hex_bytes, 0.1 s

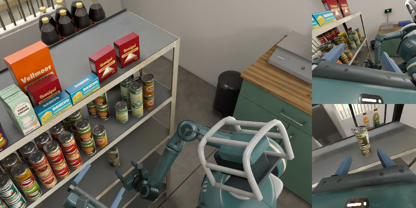R -140 1235 747, -55 34 76, 81 1 58, 76. L -149 793 438, 35 17 92, 81 43 -39, 110. Camera 2143, 0 73 68, 100 0 0

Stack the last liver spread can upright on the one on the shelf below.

done
